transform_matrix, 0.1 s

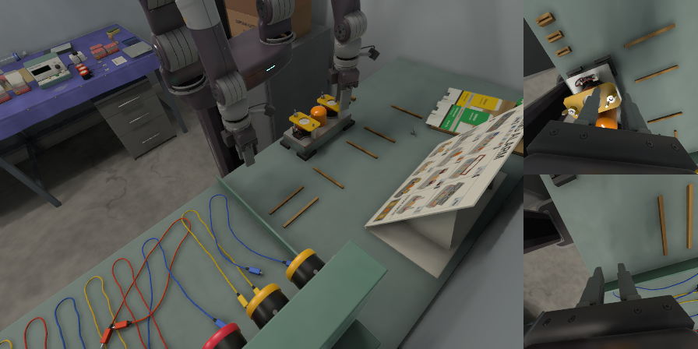R 341 -202 101, 0 0 -100, 99 -14 0, 27. L 385 159 114, 1 0 -100, 85 -53 1, 37. Base. Camera 807 -448 618, -56 34 -75, 64 76 -13
right matrix: 0.143 0.990 -0.003 0.341 0.990 -0.143 0.004 -0.202 0.003 -0.003 -1.000 0.101; gripper: 0.027
left matrix: 0.532 0.847 0.008 0.385 0.847 -0.532 0.001 0.159 0.005 0.006 -1.000 0.114; gripper: 0.037
base: 0.000 0.000 0.000

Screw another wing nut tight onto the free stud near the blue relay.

right matrix: 0.143 0.990 -0.003 0.341 0.990 -0.143 0.003 -0.202 0.002 -0.003 -1.000 0.100
left matrix: 0.089 0.996 0.002 0.385 0.996 -0.089 0.007 0.159 0.007 0.001 -1.000 0.114
